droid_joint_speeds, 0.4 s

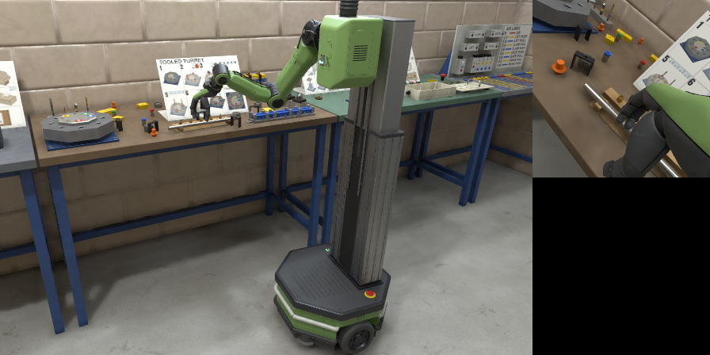R joints 13 31 109 -101 62, 496 -394 935, 4 2 -100, 46 -89 0, 56, tips 15 11 124, 24 82 125, 7 82 125, -10 40 66. Torso joints 749. Base. Camera 944 1391 1472, -36 -84 -41, -92 38 3

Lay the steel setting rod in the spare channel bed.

[0.02, -0.02, -0.05, 0.02, -0.02, 0.42, 0.000, 0.000, 0.000, 0.000, 0.000, 0.000, 0.000, 0.000, 0.000, 0.000, 0.000, 0.000, 0.000, 0.001, 0.000, -0.003]
